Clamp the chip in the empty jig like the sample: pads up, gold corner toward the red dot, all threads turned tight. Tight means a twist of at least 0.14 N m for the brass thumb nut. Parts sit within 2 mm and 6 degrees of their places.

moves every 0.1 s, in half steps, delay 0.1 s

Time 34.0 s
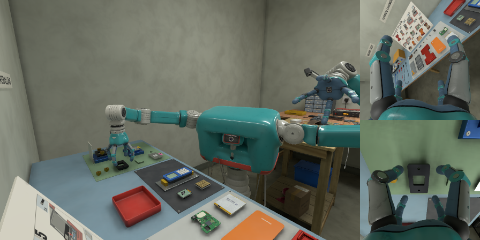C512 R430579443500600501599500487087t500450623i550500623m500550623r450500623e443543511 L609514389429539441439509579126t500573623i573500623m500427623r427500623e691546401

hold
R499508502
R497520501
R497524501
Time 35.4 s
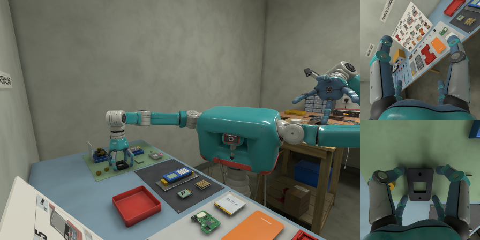C512 R429585443500600500599500486080t500454623i548500623m500547623r453500623e443546512 L609514389429539441439509579126t500573623i573500623m500427623r427500623e691546401

Rt500505500i495500500m500495500r505500500
Rt500504500i495500500m500495500r505500500
Rt500505500i495500500m500495500r505500500
Rt500499500i499500500m500499500r505500500
Rt500503500i495500500m500495500
Rt500505499i492500499m500493499r507500499
Rr506500499
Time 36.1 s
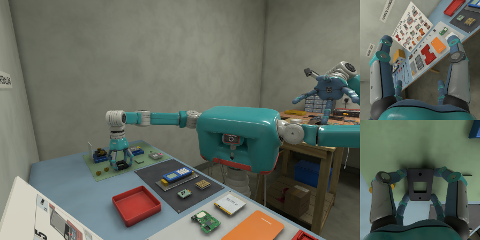C512 R429585443500600500599500486068t500460623i541500623m500541623r459500623e443546512 L609514389429539441439509579126t500573623i573500623m500427623r427500623e691546401

Ri493500499
hold
Rr506500499
hold
R502496501
R502492501
R500484500
R500474500
R502470513
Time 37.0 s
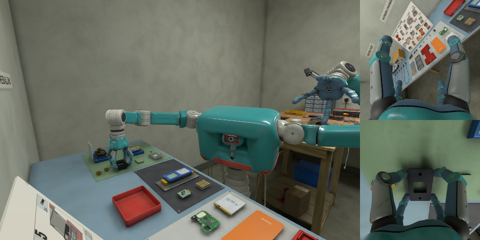C512 R429583443500600500599500486068t500460623i541500623m500541623r459500623e443545511 L609514389429539441439509579126t500573623i573500623m500427623r427500623e691546401

R503470534
R504472565e489480563
R505472591
R507474608
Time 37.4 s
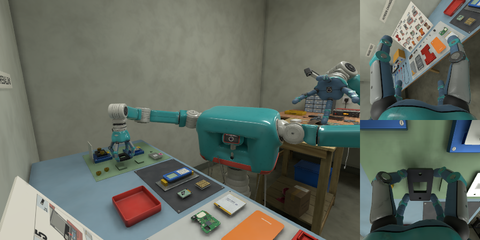C512 R430578452500600500599500486068t500460623i541500623m500541623r459500623e442542519 L609514389429539441439509579126t500573623i573500623m500427623r427500623e691546401

R508480615
R508484611
R507488603
R505496584
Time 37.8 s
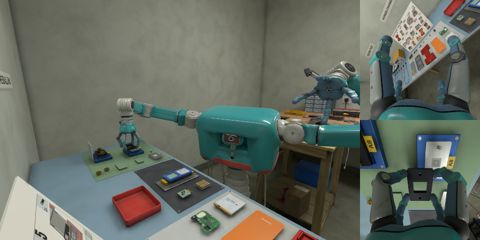C512 R432574479499600500599501486068t500460623i541500623m500541623r459500623e443537548 L609514389429539441439509579126t500573623i573500623m500427623r427500623e691546401

R504502558499500497500
R503504532
R500504512
R499502502
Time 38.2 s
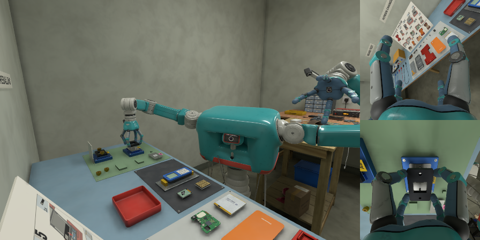C512 R432575487500600500599500487068t500460623i541500623m500541623r459500623e446534557 L609514389429539441439509579126t500573623i573500623m500427623r427500623e691546401

R500502500
hold
hold
hold
R500500500
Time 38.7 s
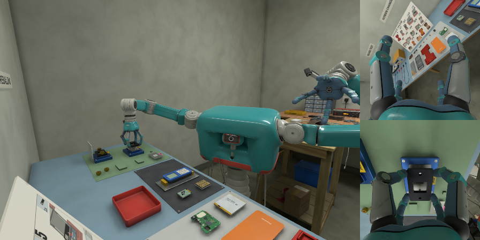C512 R432576487500600500599500486068t500460623i541500623m500541623r459500623e446535557 L609514389429539441439509579126t500573623i573500623m500427623r427500623e691546401

R501502498
R502502501
R502502501
R502502501
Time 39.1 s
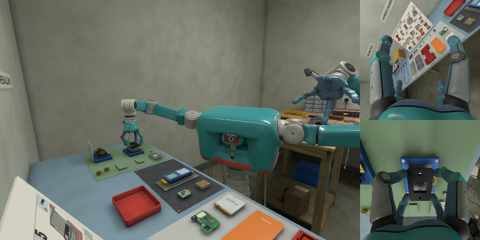C512 R432577487500600500599500486068t500460623i541500623m500541623r459500623e446535557 L609514389429539441439509579126t500573623i573500623m500427623r427500623e691546401

R500502500
R500502500
hold
hold
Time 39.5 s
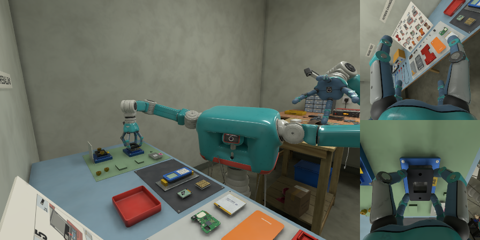C512 R432578487500600500599500486068t500460623i541500623m500541623r459500623e446535557 L609514389429539441439509579126t500573623i573500623m500427623r427500623e691546401

hold
R502498501
R502500501
R501504503
R499506502
R500508500
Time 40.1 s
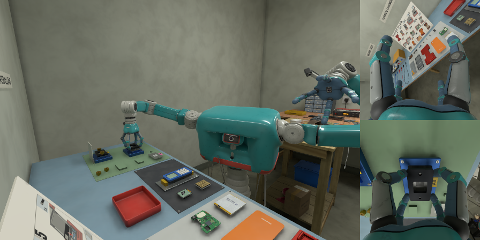C512 R432579487500600500599500486068t500460623i541500623m500541623r459500623e446535557 L609514389429539441439509579126t500573623i573500623m500427623r427500623e691546401

R502508501
R502506501
hold
hold
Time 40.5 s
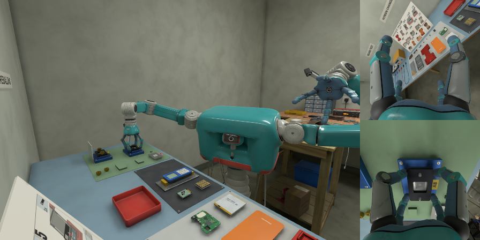C512 R432581487500600500599500486068t500460623i541500623m500541623r459500623e446536557 L609514389429539441439509579126t500573623i573500623m500427623r427500623e691546401

R500498500
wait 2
Rt500503500i495499500m501495500r504499500
Rt500501500i498500500m500498500r501500500
Rt500499500i501500500m500501500r499500500
Rt500498500i502500500m500502500r498500500
Rt500497500i503500500m500503500r497500500
Rt500496500i504500500m500504500r496500500
Rt500495500i504500500m500504500r496500500
hold
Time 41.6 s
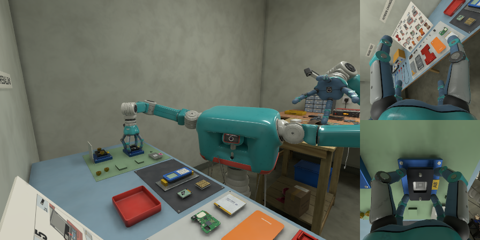C512 R432581487500600500599500486076t500456623i545500623m500545623r455500623e446536557 L609514389429539441439509579126t500573623i573500623m500427623r427500623e691546401

Rt500498500
hold
R501496503
R501494503
R502492501
R500486500
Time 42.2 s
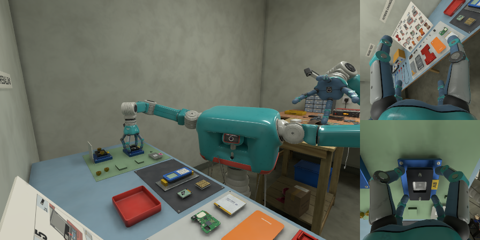C512 R432581487500600500599500486081t500453623i547500623m500547623r453500623e446536557 L609514389429539441439509579126t500573623i573500623m500427623r427500623e691546401

R499478497499498502500
R495474481498492503500
R491474460496486507500
R483478430488478521500e487506455
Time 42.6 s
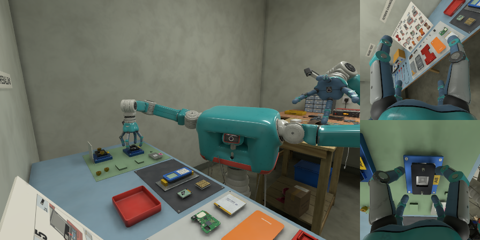C512 R431576483498600498600502492081t500453623i547500623m500547623r453500623e444536553 L609514389429539441439509579126t500573623i573500623m500427623r427500623e691546401

R477486408478470534500
R474494397480466535500
R472500396489466526500
R471504398504466505500
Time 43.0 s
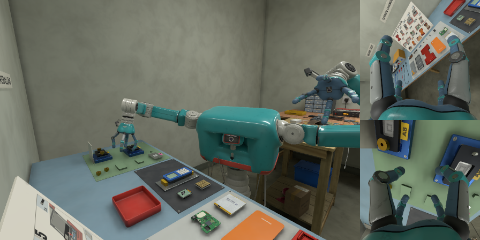C512 R425574461478596483596524514081t500453623i547500623m500547623r453500623e441539540 L609514389429539441439509579126t500573623i573500623m500427623r427500623e691546401

R472504405520468486500
R476506417523474481500
R480508431520478481500
R482506439517480482500
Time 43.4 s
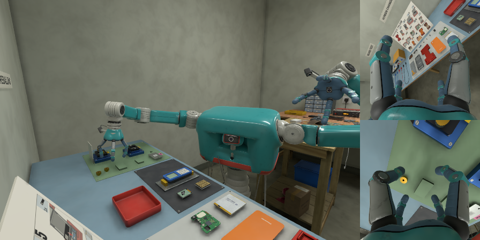C512 R420576444491599493593511535081t500453623i547500623m500547623r453500623e442542518 L609514389429539441439509579126t500573623i573500623m500427623r427500623e691546401

R485508450512484486500
R490510462506488494500
R493508480501492498500
R497502494
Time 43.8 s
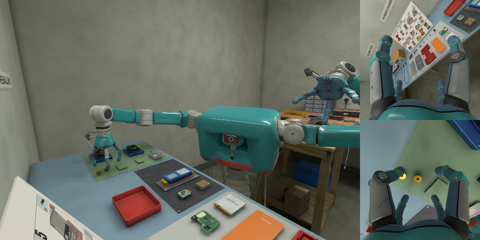C512 R417579434500600501589499546081t500453623i547500623m500547623r453500623e450542496 L609514389429539441439509579126t500573623i573500623m500427623r427500623e691546401

hold
hold
Rt500501500i499500500m500499500r501500500
Rt500510500i491500500m500491500r509500500
R499500502t500512500i488500500m500488500r512500500
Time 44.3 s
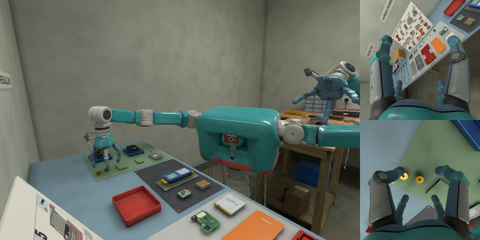C512 R417579434500600500589500546077t500455623i545500623m500545623r455500623e450542496 L609514389429539441439509579126t500573623i573500623m500427623r427500623e691546401

Rt500512500i488500500m500488500r512500500
R500502500t500512500i488500500m500488500r512500500
R502502501t500512500i488500500m500488500r512500500
R501502503t500511500i488500500m500488500r512500500
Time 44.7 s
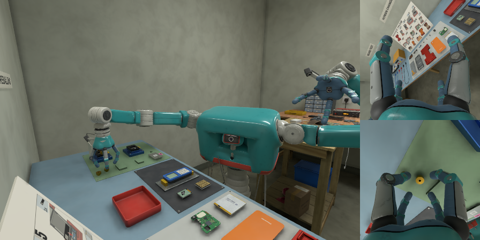C512 R417580434500600500589500546046t500471623i531500623m500531623r470500623e450543496 L609514389429539441439508579126t500573623i573500623m500427623r427500623e691546401

R499500502t500507498i489500497m500489497r511500497
R499502502t500502500i497500500m500497500r503500500
Rt500505498i492500497m500492497r508500497
R499502502t500514494i481500491m500481491r519500491
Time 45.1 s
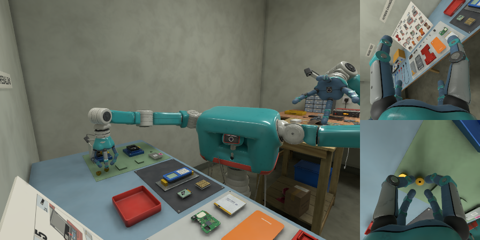C512 R417581434500600500589500546031t500478622i522500622m500522622r478500622e449543496 L609514389429539441439509579126t500573623i573500623m500427623r427500623e691546401

R500502500t500503500i495500499m500495499r505500499
R502502501t500495503i505500503m500506503r494500503
R501500503
R499502502t500495502
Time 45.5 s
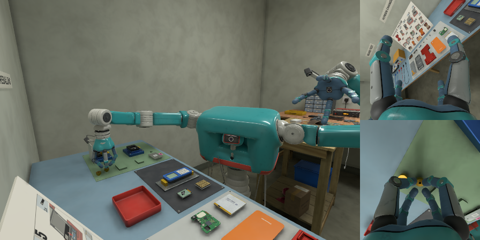C512 R417582434500600500589500546027t500479623i519500622m500519622r481500622e449544496 L609514389429539441439509579126t500573623i573500623m500427623r427500623e691546401

R500510500
R502516501
R502514501i501500500
R501506503
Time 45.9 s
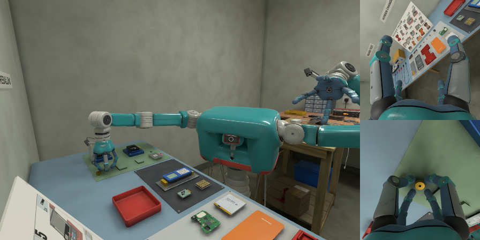C512 R416585434500600500589500546031t500478623i521500623m500522623r478500623e449546497 L609514389429539441439509579126t500573623i573500623m500427623r427500623e691546401

hold
hold
hold
Rt500506500i495500500m500495500r505500500
R500498500
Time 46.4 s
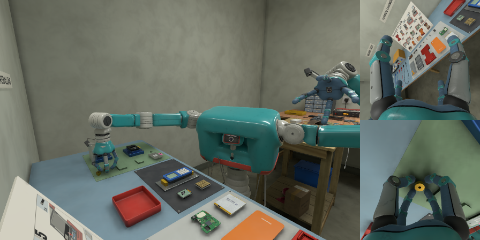C512 R416586434500600500589500546030t500479624i521500623m500522623r479500623e449546497 L609514389429539441439509579126t500573623i573500623m500427623r427500623e691546401

Rt500506500m500495500r505500500
Rt500506500i495500500m500495500r505500500
R502496501t500506500i495500500m500495500r505500500
Rt500506500i495500500m500495500r505500500
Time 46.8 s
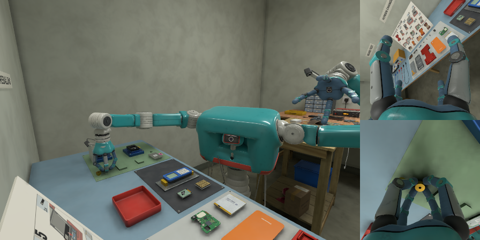C512 R416586434500600500589500546017t500486624i516500623m500516624r484500624e449546497 L609514389429539441439509579126t500573623i573500623m500427623r427500623e691546401

Rt500500499i495500500m500500499r501500500
Rt500505497i495500497m500494497r506500497
Rt500509495i489500494m500487494r512500494
Rt500513493i484500491m500482491r518500490
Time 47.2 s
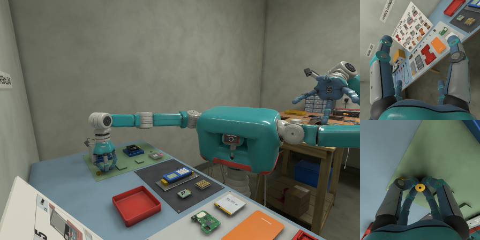C512 R416586434500600500589500546015t500487623i514500623m500516623r485500623e449546497 L609514389429539441439509579126t500573623i573500623m500427623r427500623e691546401

Rt500513493i485500491
Rm500483491
hold
Rt500512494
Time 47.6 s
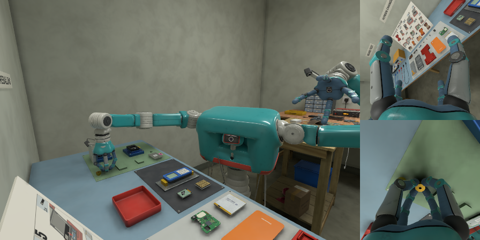C512 R416586434500600500589500546014t500488623i513500622m500515623r486500623e449546497 L609514389429539441439509579126t500573623i573500623m500427623r427500623e691546401

hold
R501494503
R501490503
R502482501
R500472500
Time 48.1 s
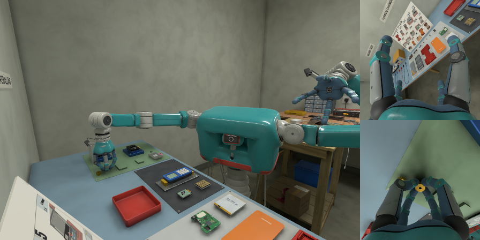C512 R416584434500600500589500546014t500488623i513500622m500515623r486500623e449545497 L609514389429539441439509579126t500573623i573500623m500427623r427500623e691546401

R504470509499496502500
R514472529499486502500e482486543
R522478554500474500500
R532478576499462497500
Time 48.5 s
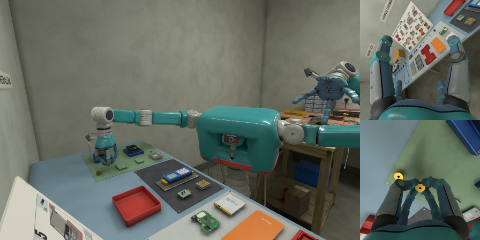C512 R419579440499600500583501555014t500488623i513500622m500515623r486500623e446543505 L609514389429539441439509579126t500573623i573500623m500427623r427500623e691546401

R539482589499456497500
R542484596501452498500
R544484597501450498500
R543486598501450498500e499480606
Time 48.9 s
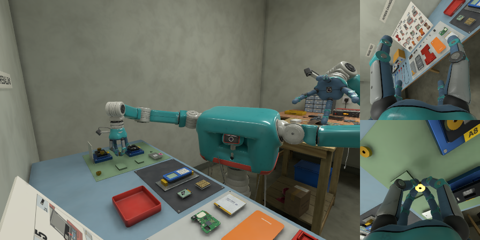C512 R428576460500600500559500580014t500488623i513500622m500515623r486500623e441542528 L609514389429539441439508579126t500573623i573500623m500427623r427500623e691546401

R540488595500452500500
R538488586498456499500
R530490568499466497500
R520492546501478498500
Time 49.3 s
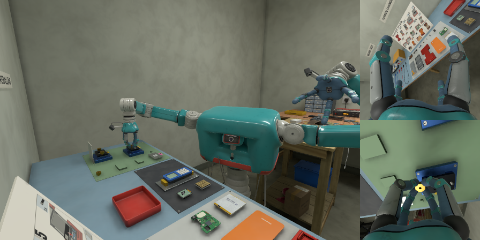C512 R435574478499600499531501595014t500488623i513500622m500515623r486500623e443537548 L609514389429539441439509579126t500573623i573500623m500427623r427500623e691546401

R511496525501488498500
R504500509501494498500
R501502503
R500502500
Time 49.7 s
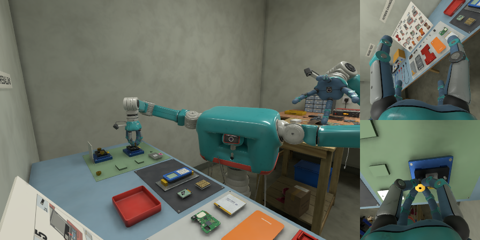C512 R437574481500600500525500597014t500488623i513500622m500515623r486500623e444537551 L609514389429539441439509579126t500573623i573500623m500427623r427500623e691546401

hold
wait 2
R501500498i486501493m499483491r517501490
R502504497m499483491
R501506498m499483491
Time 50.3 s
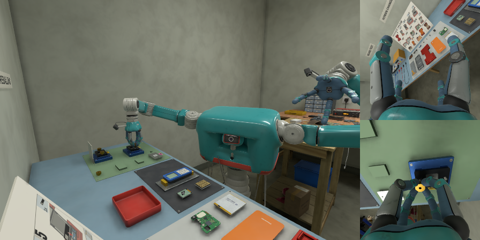C512 R437575481500600500525500597014t500488623i513500622m500515623r486500623e444537550 L609514389429539441439509579126t500573623i573500623m500427623r427500623e691546401

R500506500m499483491
R499506502m499483491
R501504503m499483491
Rm499483491
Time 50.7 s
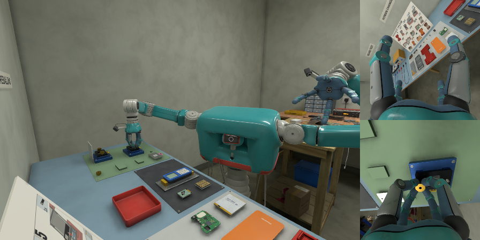C512 R437577480500600500525500597014t500488623i513500623m500515623r486500623e444537551 L609514389429539441439509579126t500573623i573500623m500427623r427500623e691546401

R502498501m499483491
Rm499483491
Ri485501492m499483491
R502498501500504500500t500513493i484501491m499481490r518501490
R502498501500520500500t500514492i483501490m499480488r519501489
R502498501500542500500i482501490m499480488r519501489
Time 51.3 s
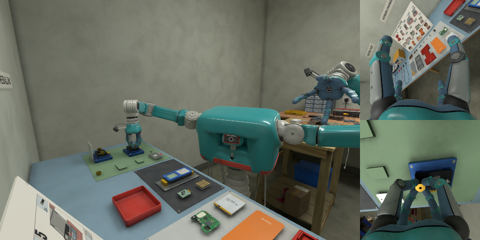C512 R437577480500600500528500596013t500488623i513500623m500515623r486500623e444537551 L609514389429539441439509579126t500573623i573500623m500427623r427500623e691546401

R500498500500574500500i482501490m499480488r519501489
R502498501500600500500m499480489r519501489
R502498501500612500500
R502498501502616501500e502492501
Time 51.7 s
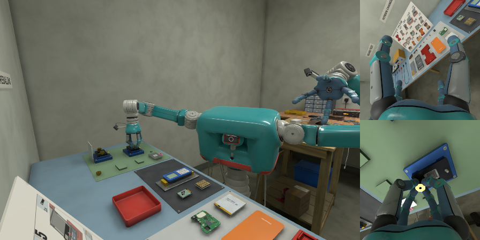C512 R437577481500600500578500563013t500488623i513500623m500514623r487500623e444537551 L609514389429539441439509579126t500573623i573500623m500427623r427500623e691546401

R503498499502618501500
R503498499500618500500
R501498498500618500500
R501498498500616500500
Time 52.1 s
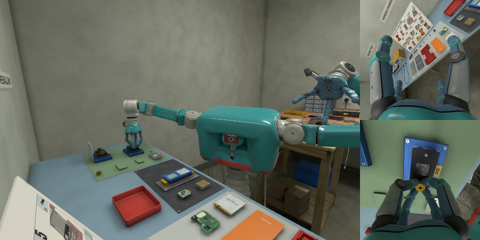C512 R437577481500600500600500491013t500488623i513500623m500514623r487500623e444536551 L609514389429539441439509579126t500573623i573500623m500427623r427500623e691546401

R501498498500616500500
R501498498499616502500
R501498498500618500500e502494501
R499498497500618500500
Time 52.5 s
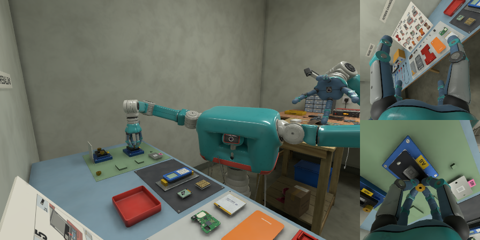C512 R437577481500600500549500413013t500488623i513500623m500514623r487500623e444535552 L609514389429539441439509579126t500573623i573500623m500427623r427500623e691546401

R499498497500618500500
R499498497499618502500
R499498497499618502500
R499498497500616500500e501494498
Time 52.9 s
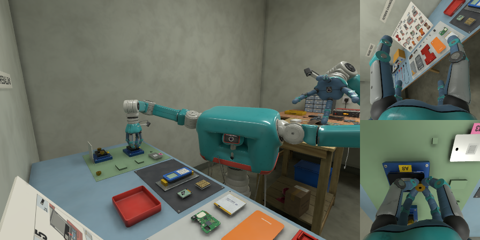C512 R437577481500600500474500404013t500488623i513500623m500514623r487500623e444535551 L609514389429539441439509579126t500573623i573500623m500427623r427500623e691546401

R499498497500618500500
R498498499499618502500
R498498499499616502500
R498498499500616500500
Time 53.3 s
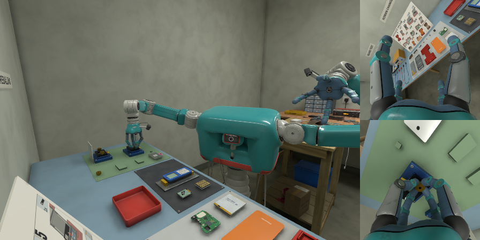C512 R437577481500600500405500468013t500488623i513500623m500514623r486500623e445534551 L609514389429539441439509579126t500573623i573500623m500427623r427500623e691546401

R498498499500618500500
R497498501500618500500e503490499
R497498501499618502500
R497498501501616503500i483500490m499481489
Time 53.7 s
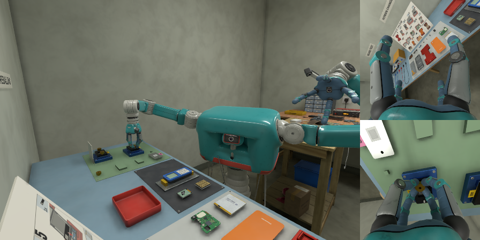C512 R437577481501600500415501552013t500488623i513500623m500514623r486500623e445533552 L609514389429539441439508579126t500573623i573500623m500427623r427500623e691546401

R499498502500616500500
R499498502500610500500
R499498502500570500500
hold
